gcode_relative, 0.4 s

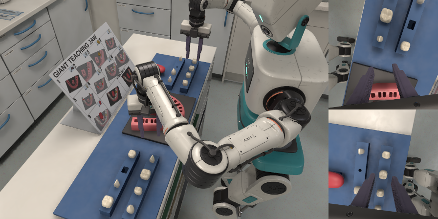R 359 -273 116, 1 0 -100, -99 13 -1, 41. L 454 224 108, 0 -1 -100, 96 30 0, 46. Base. Camera 298 786 799, 13 -70 -70, -98 -19 0

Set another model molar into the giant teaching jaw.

T2 G91 G1 X-10.1 Y105.6 Z-7.9 A0.1 B-0.1 C-19.5 S45.5
